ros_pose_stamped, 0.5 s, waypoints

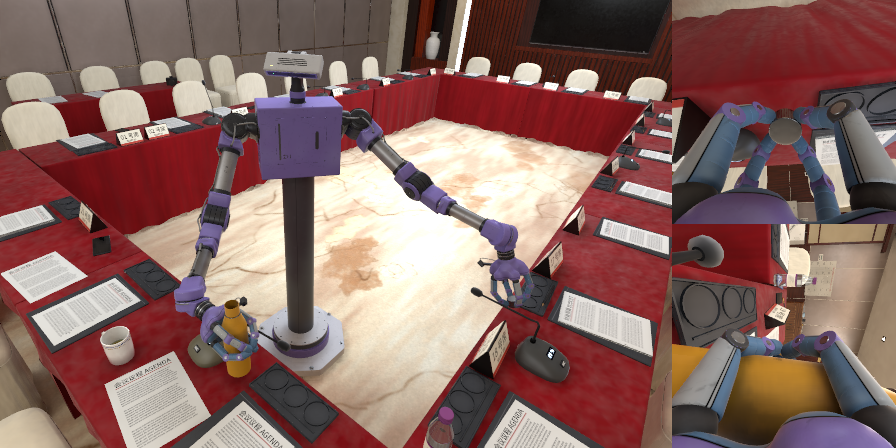R 831 -270 163, 73 65 -20, 57 -42 70, 8, tips 0 -16 172, 10 -2 167, -2 12 169, -14 1 170. L 718 709 70, 33 22 -92, -92 29 -26, 38, tips 0 32 177, 29 -1 178, 0 -26 178, -28 -1 177. Camera 1635 -249 1044, -83 22 -51, 24 97 3
right_pose: {position: {x: 0.8312, y: -0.2698, z: 0.1629}, orientation: {x: 0.558, y: 0.536, z: 0.634, w: 0.023}}
right_gripper: {position: 0.0083}
right_thumb: {thumb_x: 0.0000, thumb_y: -0.0164, thumb_z: 0.1721}
right_index: {index_x: 0.0097, index_y: -0.0021, index_z: 0.1673}
right_middle: {middle_x: -0.0024, middle_y: 0.0115, middle_z: 0.1685}
right_ring: {ring_x: -0.0136, ring_y: 0.0008, ring_z: 0.1696}
left_pose: {position: {x: 0.7179, y: 0.7094, z: 0.0700}, orientation: {x: -0.596, y: 0.777, z: -0.012, w: 0.203}}
left_gripper: {position: 0.0384}
left_thumb: {thumb_x: 0.0000, thumb_y: 0.0317, thumb_z: 0.1772}
left_index: {index_x: 0.0290, index_y: -0.0008, index_z: 0.1778}
left_middle: {middle_x: -0.0001, middle_y: -0.0263, middle_z: 0.1777}
left_ring: {ring_x: -0.0279, ring_y: -0.0010, ring_z: 0.1770}

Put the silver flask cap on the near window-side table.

right_pose: {position: {x: 0.8359, y: -0.2637, z: 0.1303}, orientation: {x: 0.555, y: 0.540, z: 0.632, w: 0.018}}
right_gripper: {position: 0.0000}
right_thumb: {thumb_x: 0.0000, thumb_y: -0.0054, thumb_z: 0.1665}
right_index: {index_x: 0.0016, index_y: 0.0008, index_z: 0.1630}
right_middle: {middle_x: -0.0004, middle_y: 0.0000, middle_z: 0.1621}
right_ring: {ring_x: 0.0022, ring_y: 0.0000, ring_z: 0.1608}
left_pose: {position: {x: 0.7185, y: 0.7083, z: 0.0286}, orientation: {x: -0.597, y: 0.775, z: -0.014, w: 0.207}}
left_gripper: {position: 0.0232}
left_thumb: {thumb_x: -0.0010, thumb_y: 0.0048, thumb_z: 0.1614}
left_index: {index_x: 0.0010, index_y: 0.0112, index_z: 0.1608}
left_middle: {middle_x: -0.0007, middle_y: -0.0163, middle_z: 0.1731}
left_ring: {ring_x: 0.0030, ring_y: 0.0101, ring_z: 0.1581}
